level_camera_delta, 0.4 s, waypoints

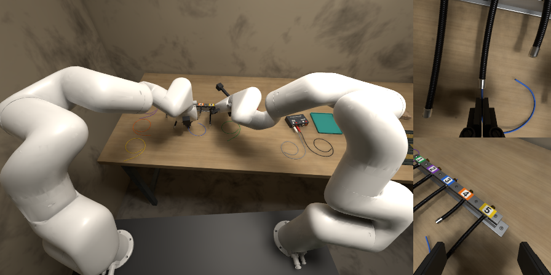R 65 599 677, -42 71 57, 81 0 59, 89. L -95 631 592, -1 98 21, 99 -2 11, 1. Camera 680, 0 78 62, 100 0 0

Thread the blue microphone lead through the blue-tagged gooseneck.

R500500500 L498499511498502501521
